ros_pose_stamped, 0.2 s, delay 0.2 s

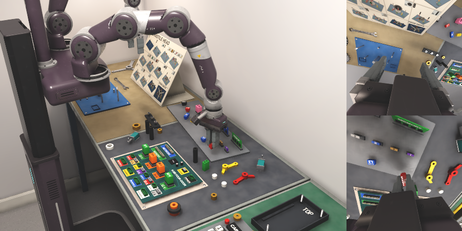R 416 -438 66, 1 0 -100, 32 -95 1, 13. L 388 146 289, 0 0 -100, 0 -100 0, 94. Base. Camera -301 -1407 846, 43 76 -48, 86 -51 -3
right_pose: {position: {x: 0.4161, y: -0.4384, z: 0.0660}, orientation: {x: 0.987, y: 0.162, z: 0.003, w: 0.002}}
right_gripper: {position: 0.0127}
left_pose: {position: {x: 0.3879, y: 0.1459, z: 0.2886}, orientation: {x: -1.000, y: 0.000, z: 0.001, w: 0.001}}
left_gripper: {position: 0.0940}
base: {forward: 0.0000, left: 0.0000, turn_left: 0.000}

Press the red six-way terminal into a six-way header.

right_pose: {position: {x: 0.3464, y: -0.4066, z: 0.0975}, orientation: {x: 0.998, y: -0.066, z: 0.000, w: -0.003}}
right_gripper: {position: 0.0000}
left_pose: {position: {x: 0.3876, y: 0.1462, z: 0.2887}, orientation: {x: -1.000, y: 0.000, z: 0.001, w: 0.000}}
base: {forward: 0.0001, left: 0.0000, turn_left: 0.000}
